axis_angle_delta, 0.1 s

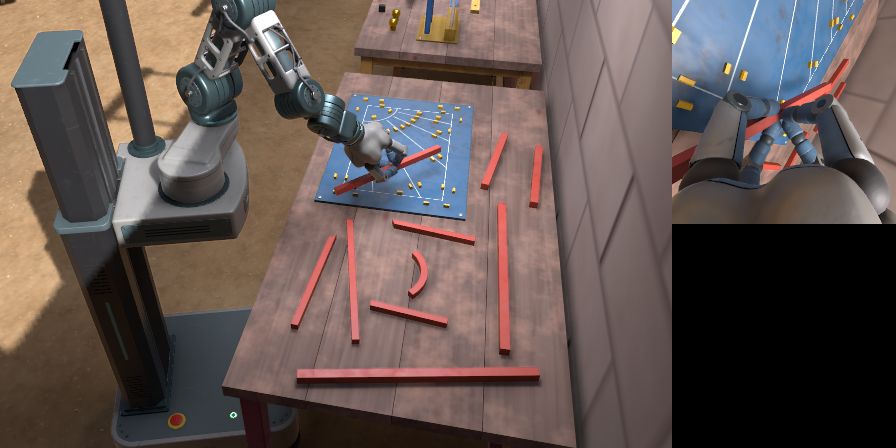R 521 50 90, 63 29 -72, 76 -44 49, 11, tips 0 -21 155, 9 0 150, 0 9 150, -18 0 155. Base. Camera 242 -1156 980, 9 74 -66, 99 -12 0

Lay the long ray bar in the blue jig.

position: 0.2 2.5 -0.1; rotation: 0.00 0.00 1.00 9.5; gripper: 0.0; thumb: 0.1 1.7 -0.8; index: -1.5 0.0 -1.0; middle: 0.0 -1.5 -1.0; ring: 2.3 -0.5 -1.5
base: 0.0 0.0 0.0
